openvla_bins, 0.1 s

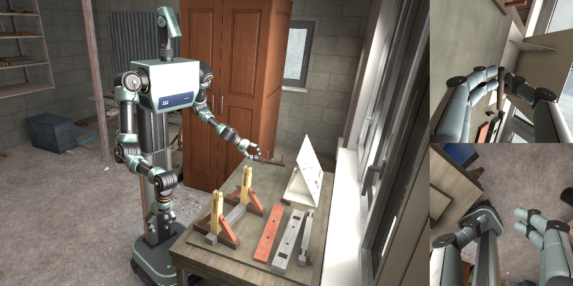R -230 349 1154, -19 88 44, -91 2 -42, 38, tips 0 -28 145, 12 27 147, -12 27 146. L 267 74 1739, 81 54 22, 58 -74 -33, 6, tips 0 12 145, 12 -12 146, -12 -11 146. Base. Camera 915, 3 -92 -40

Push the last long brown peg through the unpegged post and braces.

128 128 128 128 128 128 79 128 128 128 128 128 128 128 128 128 123 130 124 117 118 130 0 128 128 128 128 128 128 128 128 128 128 128 128
